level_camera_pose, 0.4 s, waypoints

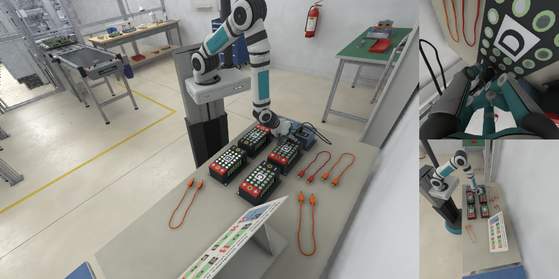R 356 698 803, 68 72 12, -27 9 96, 20, tips 0 -24 152, -14 5 113, 4 16 148, -9 11 146, 21 7 89. Base. Camera 805, -7 64 77, 99 12 0
R589674451568572512473509596020t500500500i500500500m500500500r500500500l500500500 B500500500

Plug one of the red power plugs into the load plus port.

R589675451568572512473509596034t500481498i495502490m503499499r500500501l499500505
